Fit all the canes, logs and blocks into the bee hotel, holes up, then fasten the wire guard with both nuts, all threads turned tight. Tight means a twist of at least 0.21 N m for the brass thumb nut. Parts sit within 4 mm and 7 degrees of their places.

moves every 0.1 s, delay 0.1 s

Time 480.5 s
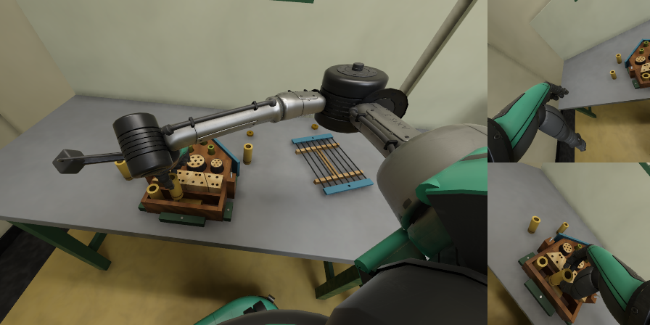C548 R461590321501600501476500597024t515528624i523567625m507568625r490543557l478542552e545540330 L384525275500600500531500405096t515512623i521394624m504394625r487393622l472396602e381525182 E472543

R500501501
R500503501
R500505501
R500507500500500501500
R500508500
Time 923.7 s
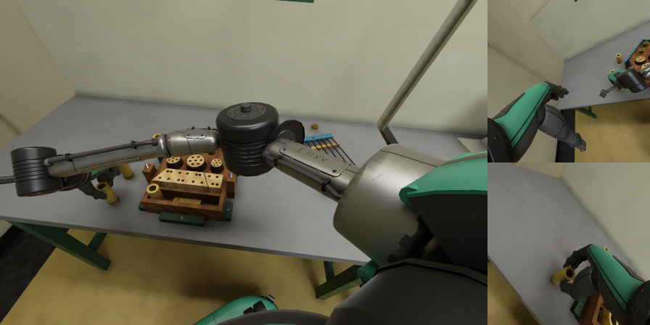C548 R413608325501600501476499597023t515528624i523567625m507565625r490543556l478542551e503549312 L384525275500600500531500405096t515512623i521394624m504394625r487393622l472396602e381525182 E472543

Rt500501500i500501500m500500501
Rt500499500m500501500
Rt500498500i500502500m500502500
Rt500498500i500502500m500502499
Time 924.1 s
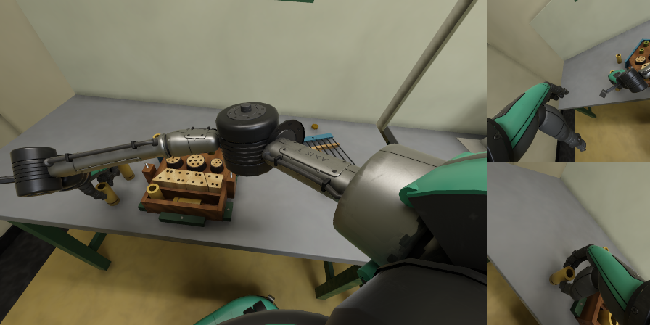C548 R413608325501600501476499597026t515527624i524568626m507567626r490543556l478542551e503549312 L384525275500600500531500405096t515512623i521394624m504394625r487393622l472396602e381525182 E472543

Rt500497500i500503500m500503500
Rt500492500i500508500m500509500r500499502l501498502
Rt500489500i500510500m500512500r500497504l500499503
Rr500498506l501498506
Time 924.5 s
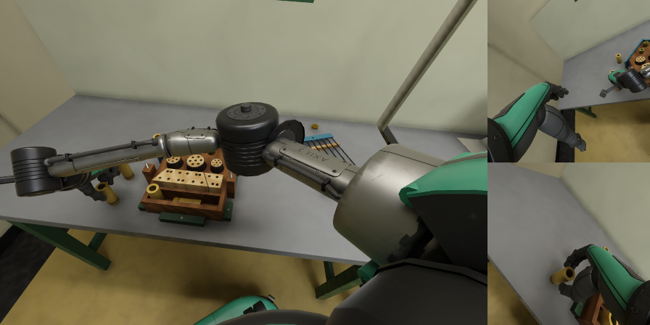C548 R413608325501600501476499597038t515521624i524574626m507573625r490542558l478541552e503549312 L384525275500600500531500405096t515512623i521394624m504394625r487393622l472396602e381525182 E472543

Rt500494500r500500504
Rr500500503l500500503
Rr500500502l500500502
Rr500500502l500500502
Rr500500502
